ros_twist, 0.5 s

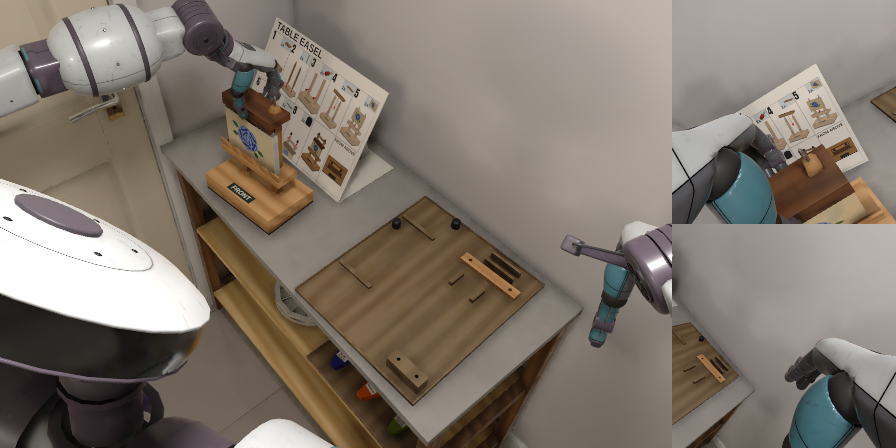R 576 -387 421, 0 0 -100, 100 0 0, 119, tips 21 -14 152, 30 130 154, 6 130 155. L 800 399 276, -7 2 -100, -98 21 7, 53, tips 22 -21 153, 30 -94 155, 6 -95 154. Base. Camera -27 -307 1129, 55 34 -76, 52 -86 0

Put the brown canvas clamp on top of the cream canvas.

right_twist: {linear: {x: 0.000, y: 0.000, z: 0.000}, angular: {x: 0.00, y: 0.00, z: 0.00}}
right_gripper: {position: 0.119}
right_thumb: {thumb_x: 0.000, thumb_y: 0.000, thumb_z: 0.000}
right_index: {index_x: 0.000, index_y: 0.000, index_z: 0.000}
right_middle: {middle_x: 0.000, middle_y: 0.000, middle_z: 0.000}
left_twist: {linear: {x: -0.001, y: 0.000, z: -0.013}, angular: {x: 0.00, y: 0.00, z: 0.00}}
left_gripper: {position: 0.038}
left_thumb: {thumb_x: 0.000, thumb_y: 0.000, thumb_z: 0.000}
left_index: {index_x: 0.000, index_y: 0.000, index_z: 0.000}
left_middle: {middle_x: 0.000, middle_y: 0.000, middle_z: 0.000}
cmd_vel: {linear: {x: 0.000, y: 0.000}, angular: {z: 0.000}}
